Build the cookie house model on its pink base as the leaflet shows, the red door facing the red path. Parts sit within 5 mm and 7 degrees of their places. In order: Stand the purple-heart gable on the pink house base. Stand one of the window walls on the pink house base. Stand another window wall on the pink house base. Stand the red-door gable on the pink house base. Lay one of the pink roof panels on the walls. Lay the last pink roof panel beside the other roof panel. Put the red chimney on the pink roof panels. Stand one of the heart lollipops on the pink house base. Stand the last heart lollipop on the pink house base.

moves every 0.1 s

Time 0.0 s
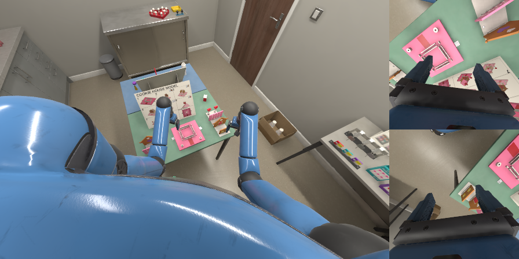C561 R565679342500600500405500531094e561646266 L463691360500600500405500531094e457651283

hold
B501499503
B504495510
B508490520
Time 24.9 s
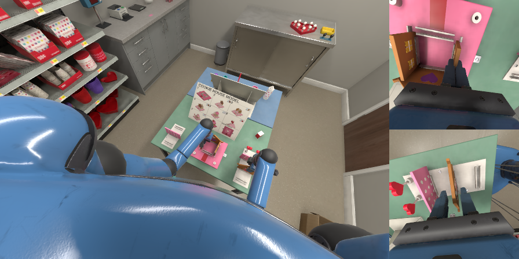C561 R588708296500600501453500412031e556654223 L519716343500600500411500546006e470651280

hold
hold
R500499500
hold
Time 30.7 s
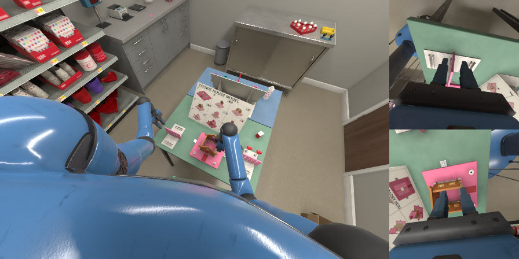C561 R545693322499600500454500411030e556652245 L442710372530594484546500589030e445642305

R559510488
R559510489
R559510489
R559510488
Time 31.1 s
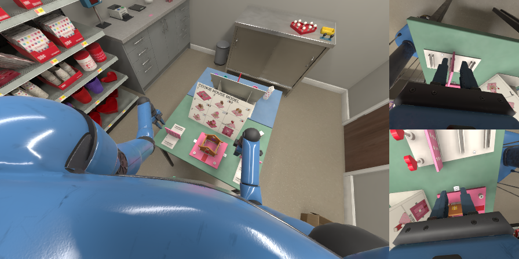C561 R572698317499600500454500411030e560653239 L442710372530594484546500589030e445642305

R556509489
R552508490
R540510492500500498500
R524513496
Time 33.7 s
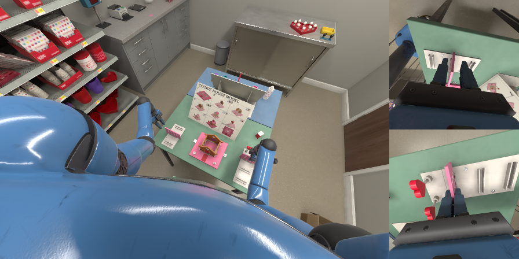C561 R597715313500600500454500411009e564653240 L442710372530594484546500589030e444642305

R493476502499504503500
R482473505498509505500
R470473510497514509500
R458475515496519513500
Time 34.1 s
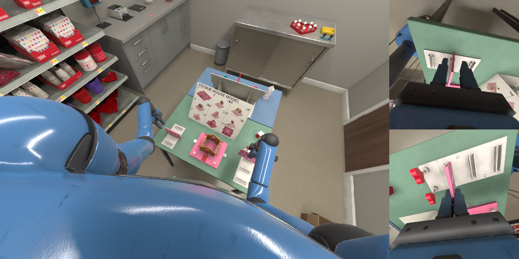C561 R589704315492600499443494418009e564653242 L442710372530594484546500589030e444642305

R452477517495523515500
R453480517495525516500
R455482515496525517500
R457482515496525517500
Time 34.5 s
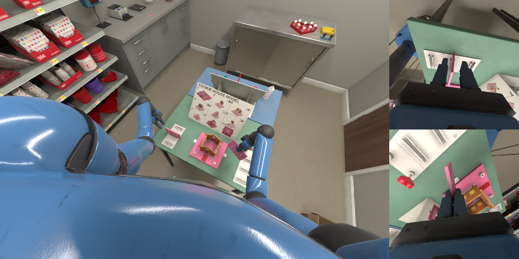C561 R569695322469595499421473445009e564652247 L442710372530594484546500589030e445642304

R459481515495525517500
R459482516495525517500
R459482517496525516500
R459482517496525516500
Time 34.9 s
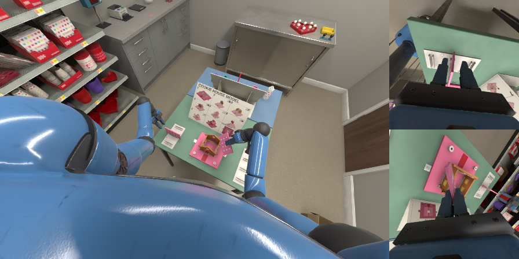C561 R550686329448585508416451479009e563652248 L442710372530594484546500589030e444642305

R460485516496523516500
R462490515496521514500
R467497514497518512500
R472505513498516511500
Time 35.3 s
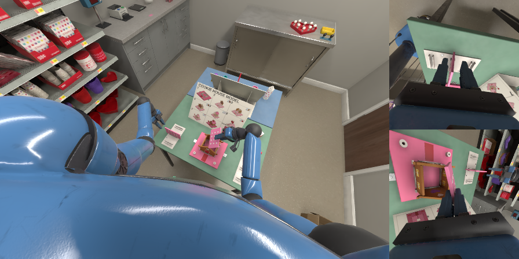C561 R534682336436574521426434509009e561652245 L442710372530594484546500589030e445642305

R477516510498514510500
R482525508498514509500
R488529506498513508500
R495529503498510506500
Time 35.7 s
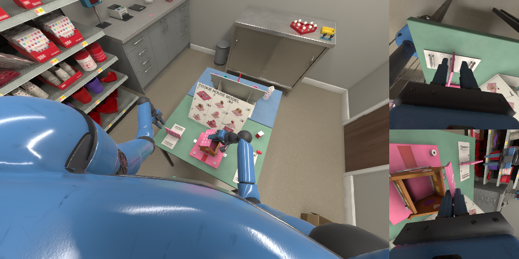C561 R526692340432566532439425525009e559653241 L442710372530594484546500589030e444642305

R499521502499507504500
R500510500
hold
hold
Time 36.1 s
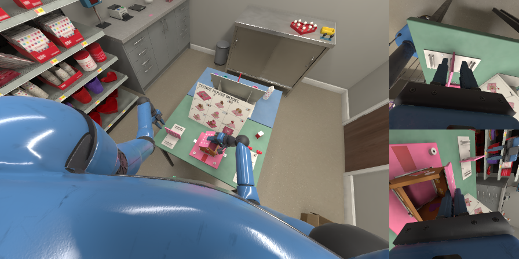C561 R525697340432564536443423530009e559653239 L442710372530594484546500589030e444642305

hold
R500504499 L505507497
R500508499499499499500 L510514495
R500509499 L510519494
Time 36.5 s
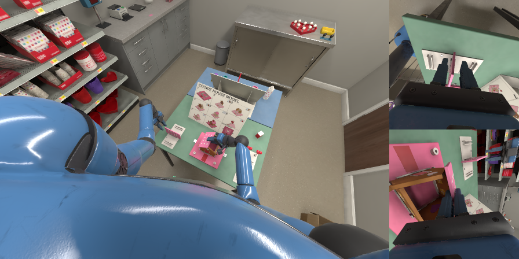C561 R525700340432565535442424530009e559653240 L445714371530594484546500589030e445643304

R500509499 L507519496
L504512498
R500501500
hold
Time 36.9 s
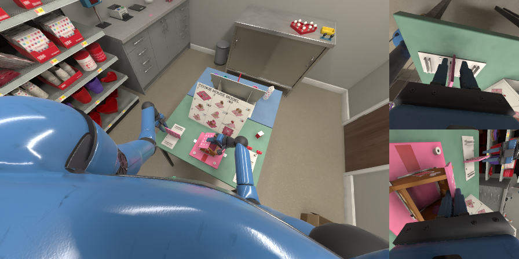C561 R525702340432565535442424530009e559653240 L446719370530594484546500589030e446643304

hold
R500500500500500500510 L500500500500500500470
R500500500500500500509 L500500500
hold
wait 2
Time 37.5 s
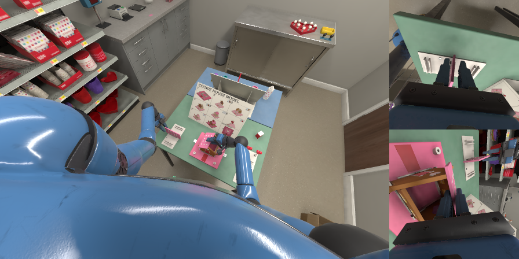C561 R525702340432565535442424530019e559653240 L446719370530594484546500589016e446643304

hold
hold
hold
R501499499 L500498499
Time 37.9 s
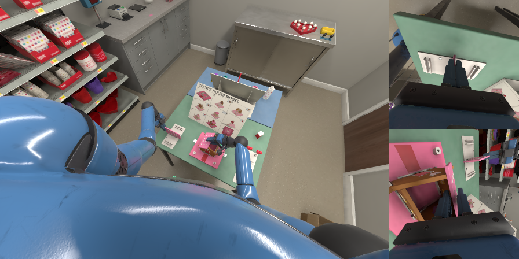C561 R525702340432565535442424530018e559653240 L446719370530594484546500589005e446643304

R506494496 L500489499
R513488493 L502479499499499500500
R518483491 L512474492497495499500
R522481491500501499540 L523474484494491498500
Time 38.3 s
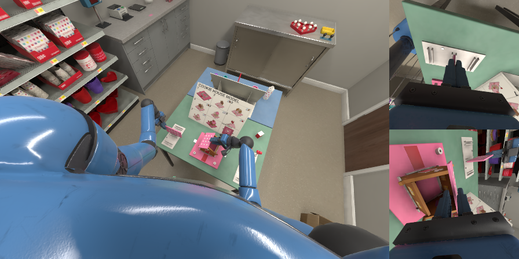C561 R532696337433565535442424530018e560654237 L450710367531593483542502591005e447645300

R532487496499503496540 L535476476491486497500
R541495503498506492540 L545478470488482496500
R551503512497510487540 L550480467486479495500
R558510517496512484537 L551481467485477494500
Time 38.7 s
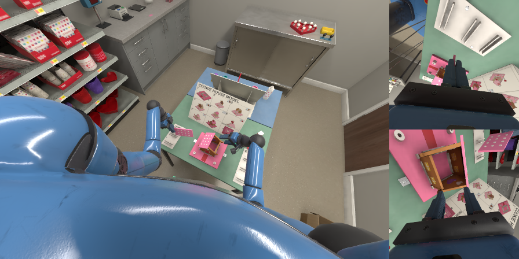C561 R551695340447575540436434540051e561653238 L470700355542588478515517597005e452649290

R562513520495514481500 L549482468484476494500
R563514520495516479500 L548482469484476494500
R563513520495517478500 L547482470484476494500
R564512519494518477500 L546482471484475494500
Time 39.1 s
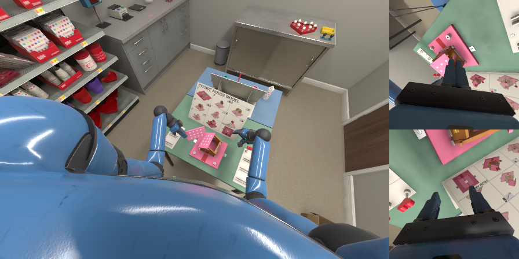C561 R579701348483590541431459560067e564652246 L491692341557579477481540590005e456653277

R565512519494518476500 L546482472484475494500
R564511519495517477500 L547483472484475494500
R563510518495516478500 L547483472484475494500
R562510518496514480500 L545484473485477494500
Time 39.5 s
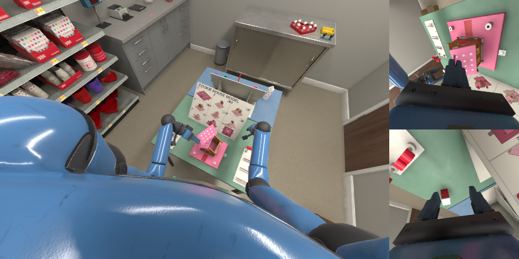C561 R607706356523592533440487579067e568648259 L511685329570569484455561566005e456654262

R556508517497512483500 L539490476488481495500
R548507514497509487500 L533497480491485496500
R532510509498506491500 L528506483492487497500
R517512505499504494500 L523514486493489497500
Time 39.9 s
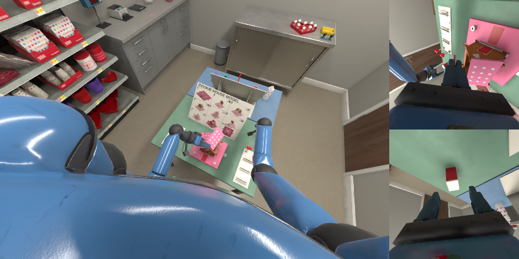C561 R625711361541587525449499586067e574641272 L525685321576564491446571545005e452653252

R506508502 L517522490494490497500
L512529492494490497500
R499500500 L507530496495491498500
L503527498496493499500
